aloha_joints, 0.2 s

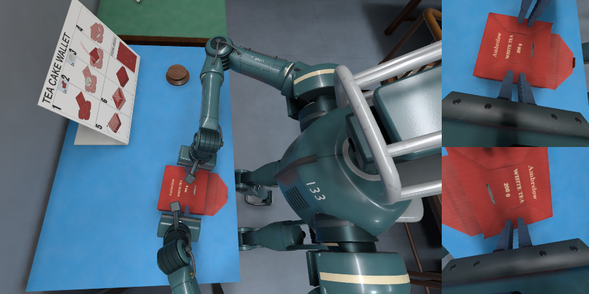R joints 80 34 -90 122 -115 84 4, 399 -67 48, 26 9 -96, 96 -10 25, 11. L joints 77 49 -91 112 -82 51 -42, 414 65 49, 1 -60 -80, -99 11 -10, 11. Torso joints 325. Base. Camera 346 161 798, -6 -39 -92, -100 -1 7
[1.351, 0.851, -1.587, 1.954, -1.435, 0.884, -0.740, 0.10, 1.398, 0.588, -1.572, 2.121, -2.005, 1.466, 0.064, 0.10, 0.325, 0.000, 0.000, 0.000]

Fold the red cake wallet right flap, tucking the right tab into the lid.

[1.345, 0.845, -1.599, 1.947, -1.453, 0.882, -0.737, 0.10, 1.341, 0.712, -1.534, 2.174, -2.024, 1.299, -0.016, 0.10, 0.324, 0.000, 0.000, 0.000]
